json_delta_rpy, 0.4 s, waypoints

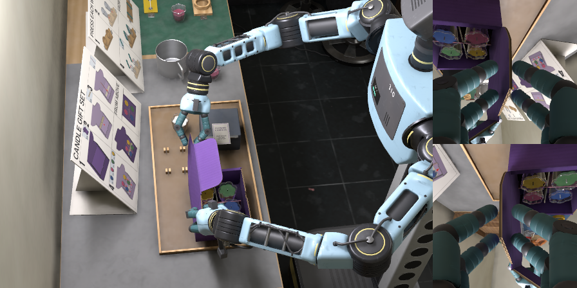R 600 -96 187, 20 63 -75, -97 20 -10, 14, tips 18 -15 131, 19 15 131, -19 15 131, -19 -15 131. L 598 155 192, 22 -63 -75, 97 21 10, 14, tips 18 15 131, 19 -15 131, -19 -15 131, -19 15 131. Base. Camera 722 1072 1663, -10 -61 -79, -99 13 2

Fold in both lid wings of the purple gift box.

{"right": {"position": {"x": -0.6, "y": 0.6, "z": -0.4}, "rotation": {"roll": 0.0, "pitch": -0.1, "yaw": 0.0}, "grip": 0.02, "thumb": {"thumb_x": 0.0, "thumb_y": 6.3, "thumb_z": -1.8}, "index": {"index_x": 0.0, "index_y": -8.0, "index_z": -2.6}, "middle": {"middle_x": 0.0, "middle_y": -8.2, "middle_z": -2.4}, "ring": {"ring_x": 0.0, "ring_y": 8.0, "ring_z": -2.5}}, "left": {"position": {"x": 0.0, "y": -5.3, "z": -5.6}, "rotation": {"roll": 0.0, "pitch": -0.1, "yaw": 0.0}, "grip": 0.01, "thumb": {"thumb_x": 0.0, "thumb_y": -4.6, "thumb_z": -0.7}, "index": {"index_x": 0.0, "index_y": 6.0, "index_z": -0.7}, "middle": {"middle_x": 0.0, "middle_y": 5.5, "middle_z": -0.4}, "ring": {"ring_x": 0.0, "ring_y": -5.6, "ring_z": -0.7}}, "base": {"forward": -0.1, "left": -0.1, "turn_left": 0.0}}
